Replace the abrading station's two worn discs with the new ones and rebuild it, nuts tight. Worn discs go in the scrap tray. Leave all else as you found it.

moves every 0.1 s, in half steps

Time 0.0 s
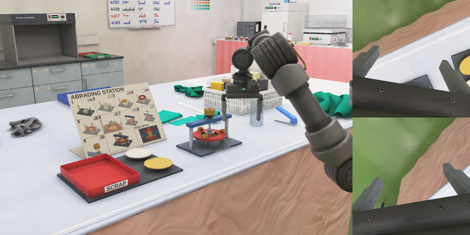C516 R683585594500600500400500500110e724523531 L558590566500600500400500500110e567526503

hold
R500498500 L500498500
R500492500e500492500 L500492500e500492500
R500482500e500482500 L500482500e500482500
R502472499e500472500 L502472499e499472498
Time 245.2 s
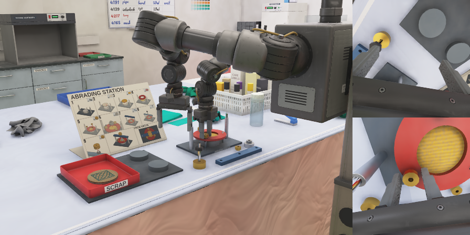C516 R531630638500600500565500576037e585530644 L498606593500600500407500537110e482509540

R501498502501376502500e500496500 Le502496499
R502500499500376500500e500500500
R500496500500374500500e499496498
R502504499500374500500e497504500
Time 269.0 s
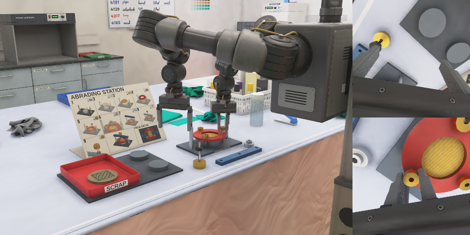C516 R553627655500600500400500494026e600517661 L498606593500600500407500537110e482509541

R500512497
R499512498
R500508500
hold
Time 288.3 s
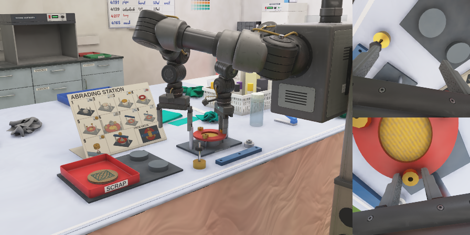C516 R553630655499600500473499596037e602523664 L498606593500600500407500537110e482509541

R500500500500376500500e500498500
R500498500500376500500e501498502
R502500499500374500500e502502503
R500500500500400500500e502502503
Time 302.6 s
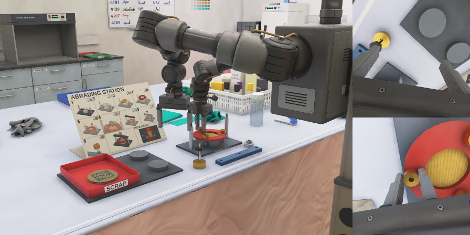C516 R528631664500600500571500430027e582540638 L498606593500600500407500537110e482509540

R498498501501546502500
R498498501501560502500
R498498501500560500500e496510488
R498498501500546500500
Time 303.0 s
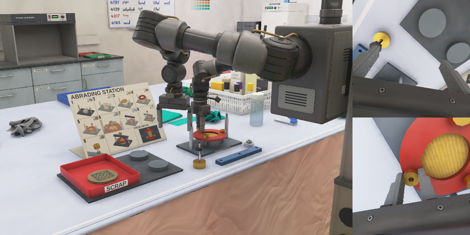C516 R528631664500600500543500410026e581543636 L498605593500600500407500537110e482509540

R498498501500532500500e500498500
R500500503501524502500
R500500500500498500500
hold
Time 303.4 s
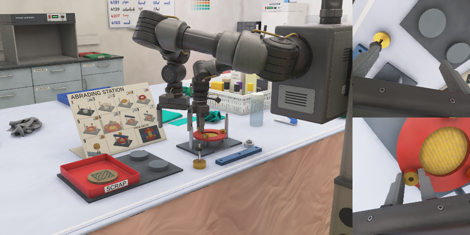C516 R527631664500600500531500405025e582543636 L498605593500600500407500537110e482509540

hold
hold
hold
R500500500500522500500
R500500500500540500500e500500500
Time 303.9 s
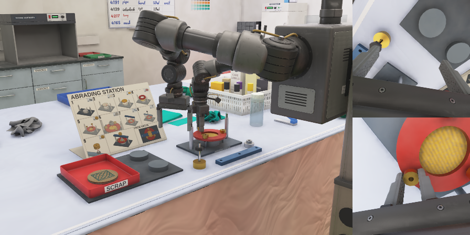C516 R527631664500600500526500403025e581543635 L498606593500600500407500537110e482509540

R500500500501538502500
R501500502500520500512
R503500500500508500500
hold
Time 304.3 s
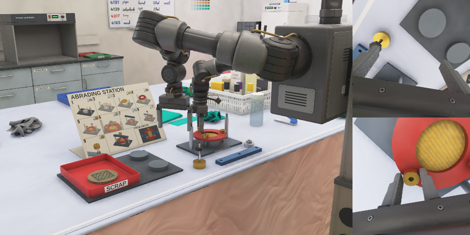C516 R528631664500600500515500401037e582543636 L498606593500600500407500537110e482509540

R500500500
R500496497500500500503
R501472492500494500500
R503448478500482500500
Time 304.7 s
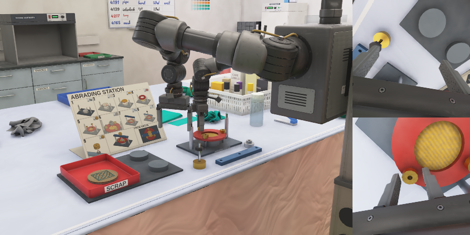C516 R528627663500600500517500401040e582541638 L498606593500600500407500537110e482509540

R510456443500454500500
R516480405500428500500
R519498383500414500500
R518500384499414498500
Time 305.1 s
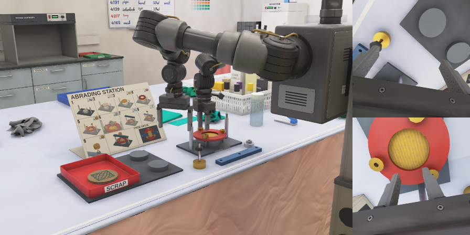C516 R531623645500600501561501421040e587530647 L498605593500600500407500537110e482509540

R513502420499442498500
R506502465497474500500
hold
hold
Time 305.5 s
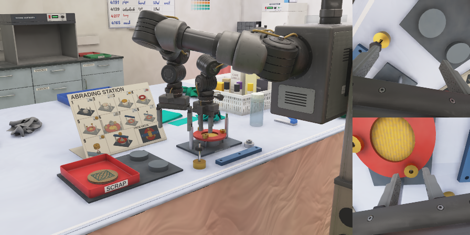C516 R531624638500600500575500434040e587528647 L498606593500600500407500537110e482509540

hold
R500518500502504499500
R499534498502508499500
R499536498
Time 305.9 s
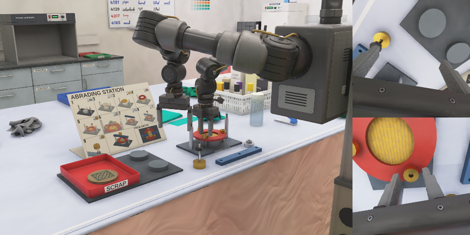C516 R531628638500600500573500432040e586531645 L498606593500600500407500537110e482509540

R500524503
R501512502
hold
hold
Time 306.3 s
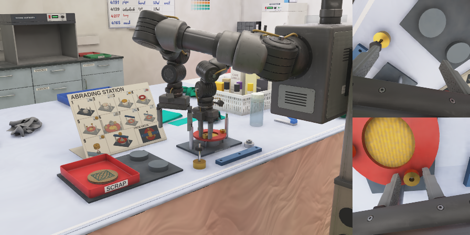C516 R531630638500600500573500431040e586533645 L498606593500600500407500537110e482509540

R500500500500502500474
hold
hold
hold
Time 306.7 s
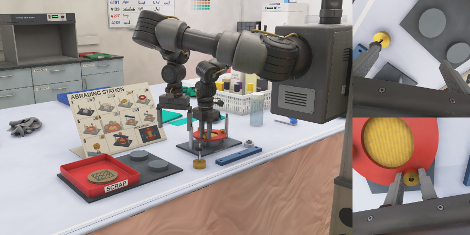C516 R532630638501600500572500431027e586534645 L498606593500600500407500537110e482509540

hold
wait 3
R501500502501522502500
R501500502500546500500
R500500500500560500500
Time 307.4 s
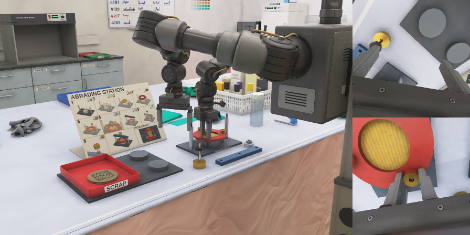C516 R532630638500600500558500418027e586535646 L498606593500600500407500537110e482509540

R500500500500560500500
R498500501500546500500
R498500501500530500500
R498500501500524500500
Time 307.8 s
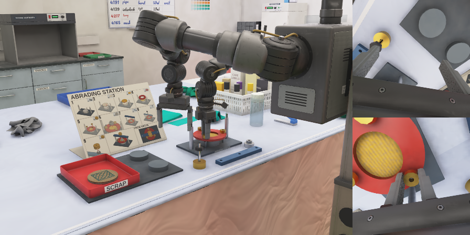C516 R532630638500600500535500406025e587537646 L498605593500600500407500537110e482509540

R500500500500492500500
hold
hold
hold
hold
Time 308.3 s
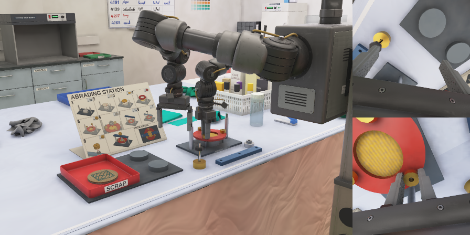C516 R532630638500600500537500407025e587537646 L498606593500600500407500537110e482509540

R500500500500520500500
R501500502501540502500
R501500502501538502500
R501500502500520500512
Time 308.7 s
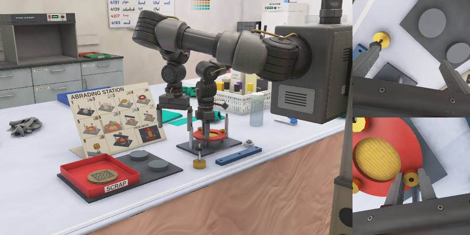C516 R532630638500600500521500402025e587538647 L498606593500600500407500537110e482509540

hold
hold
hold
R499494498
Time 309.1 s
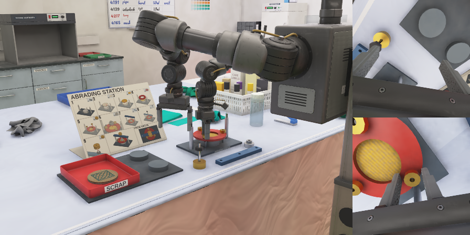C516 R532630638500600500518500402037e587539646 L498606593500600500407500537110e482509540

R499466498500500500500e500462503
R507438500500496500513e506438515
R544444509500484500500
R586470515500474500500
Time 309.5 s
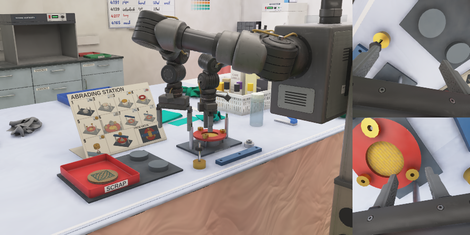C516 R537621638500600501525500403050e590530651 L498606592500600500407500537110e482509540

R611492521500468500500
R616498525499468498500
R617502522499468498500e584486575
R617502519499468498500e586488568
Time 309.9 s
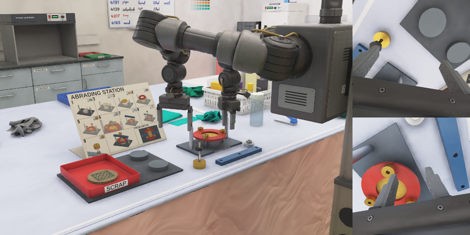C516 R560621643500600501545501411050e606527667 L498605593500600500407500537110e482509540

R616502518499468498500e587492560
R613508520499470498500e585496554
R588528517499476498500
R556546511500484500500
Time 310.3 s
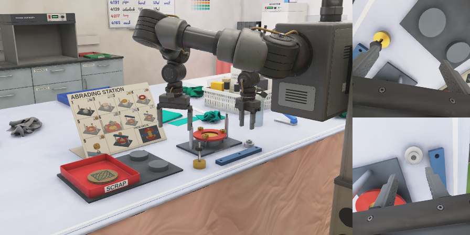C516 R578622646500600500560500420050e623526677 L498605593499600500407499537110e482509541

R525542504
hold
R499502498
hold
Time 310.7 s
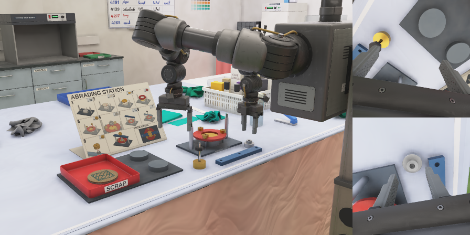C516 R581628647500600500563500422050e625530678 L498606593500600500407500537110e482509541

hold
R502524499
R502546499499502498500
R503556498
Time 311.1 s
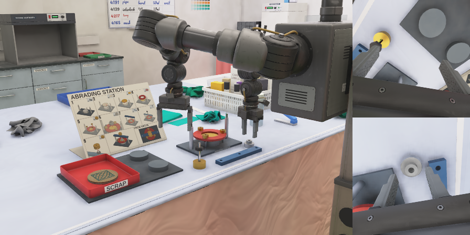C516 R582632647500600500562500422050e624534678 L498605593500600500407500537110e482509541

R502546499
R502534499
R500520500
R500510500
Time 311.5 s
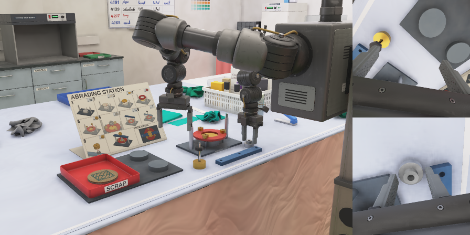C516 R582640646500600500562499421050e624539677 L498605593500600500407500537110e482509541

R500504500
hold
R500500500500500500463
hold
hold
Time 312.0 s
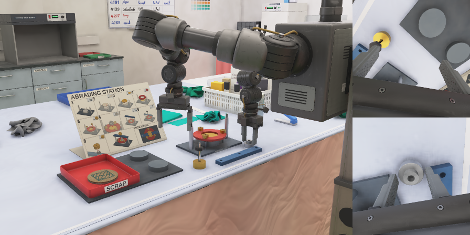C516 R582640646500600500562499421045e624540677 L498606593500600500407500537110e482509541

hold
hold
hold
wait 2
R500470500
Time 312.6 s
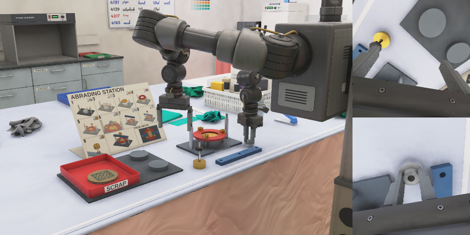C516 R582640646501600500562499421025e624540677 L498606593500600500407500537110e482509541

R500440500
R500412500e507432510
R497404500e502422506
R474410502
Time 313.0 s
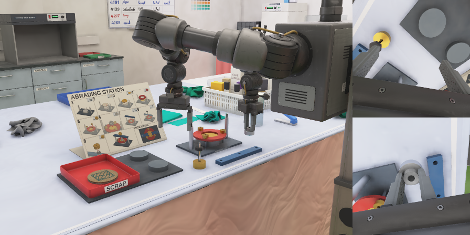C516 R582625647500600500562500421025e625528679 L498605593500600500407500537110e482509541

R446430505
R416460508
R400484513
R392498513
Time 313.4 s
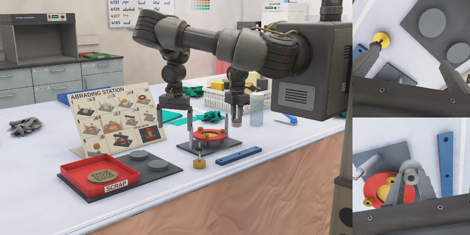C516 R567616648501600499562499421025e616522674 L498606593500600500407500537110e482509541

R394500512
R394500512
R397500513
R414510509
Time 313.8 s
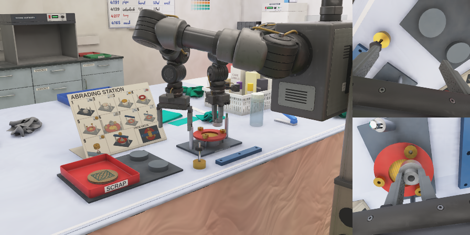C516 R546616651501600499562499421025e601523662 L498605593499600500407500537110e482509541

R436522508
R466520505
R488508504
R501500502
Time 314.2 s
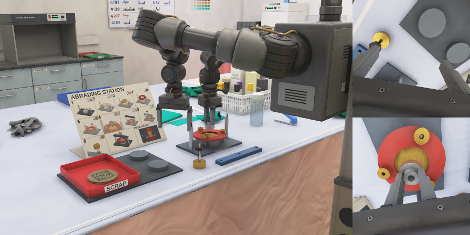C516 R537619652501600500562499421025e594526655 L498606593500600500407500537110e482509541

hold
hold
hold
R500516500
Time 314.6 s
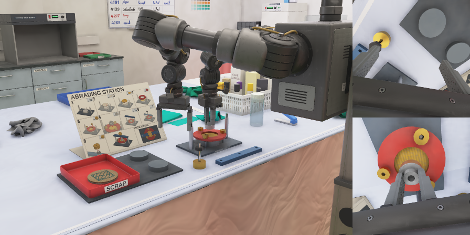C516 R537619652500600500562500421025e594526655 L498606593500600500407500537110e482509541

R500530500501500502500
R502538499
R500532500
R500524500
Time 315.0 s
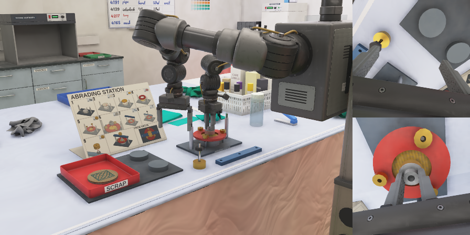C516 R537626652500600500562500421025e593531655 L498606593500600500407500537110e482509541

R500516500
hold
R502504499500500500521
R500500500
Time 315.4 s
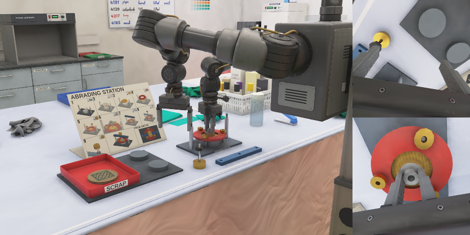C516 R537628652500600500562500422027e593533654 L498606593500600500407500537110e482509541

hold
hold
hold
hold
R505466494500500500512e506468508
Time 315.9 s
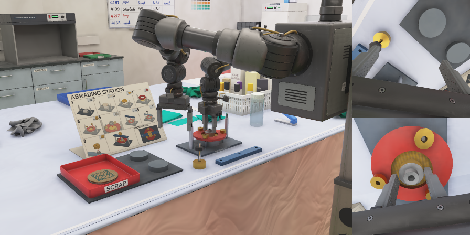C516 R537628652500600500562500422046e593533654 L498606593500600500407500537110e482509541

R514438482
R541446452
R568484417
R584504399
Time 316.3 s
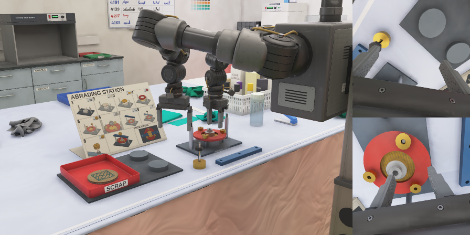C516 R544620643499600501562501421058e598526660 L498606593500600500407500537110e482509541

R586508395e517510520
R583508395e504500505
R580512397e490492490
R561536422e482514483
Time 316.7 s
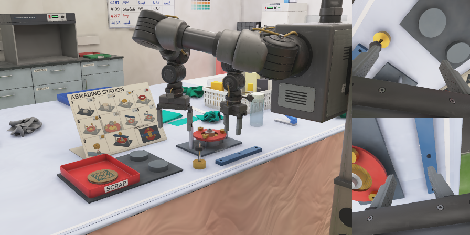C516 R561622622499600501562501421058e599526661 L498606593500600500407500537110e482509541

R538558451
R520552477
hold
hold
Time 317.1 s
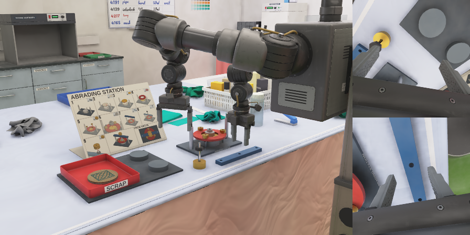C516 R566630616500600500562500421058e598532659 L498606593500600500407500537110e482509541

R502500499
hold
hold
R498530501
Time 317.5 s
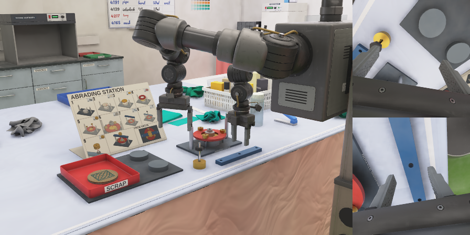C516 R566630616500600500562500422058e598532659 L498605593500600500407500537110e482509541

R500558500
R502568499
R500554500
R500540500
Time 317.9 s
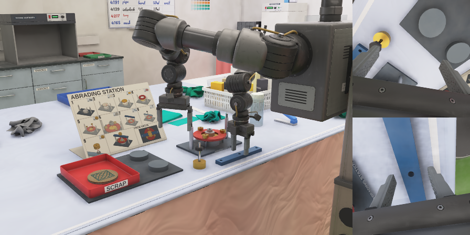C516 R566641616500600500562500422058e598542658 L498606593500600500407500537110e482509541

R500526500
hold
hold
hold
R500500500500500500466
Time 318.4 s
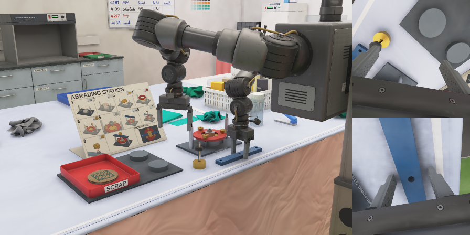C516 R566645616500600500562500422058e598544657 L498606593500600500407500537110e482509541

hold
hold
hold
hold
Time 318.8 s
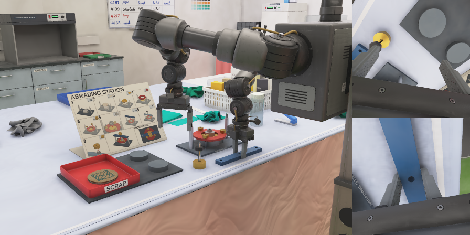C516 R566645616500600500562500422036e598544657 L498606593500600500407500537110e482509541

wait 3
R502468499e495468504
R500434500e497444510
R498400501e500422513
R500386500e501416512
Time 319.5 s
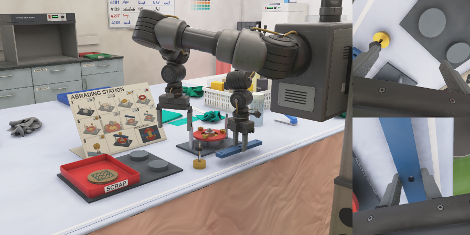C516 R566637616500600500562500421036e598536659 L498606593500600500407500537110e482509541

R500380500e506406511
R495382504e508406504
R480394523e513394500
R464412545e516410501
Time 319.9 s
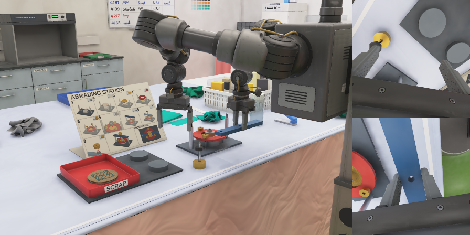C516 R565612618500600500562500422036e599517660 L498606593500600500407500537110e482509541

R446440568e515442504
R434472582e506480501
R428492591e496498495
R424496592e489500488
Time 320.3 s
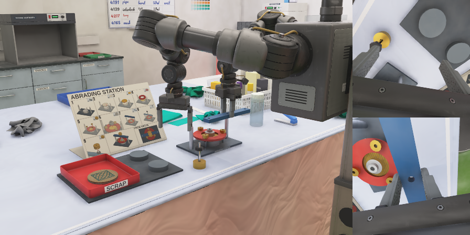C516 R555604631500600500562499422036e601509660 L498606593500600500407500537110e482509541

R427498590e481502482
R431498584e472516476
R445514566
R467530542
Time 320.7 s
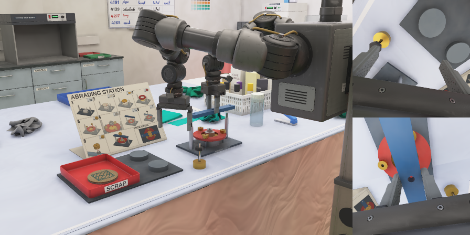C516 R539605650500600499562499422036e596513656 L498605593500600500407500537110e482509541

R484526519
hold
hold
hold
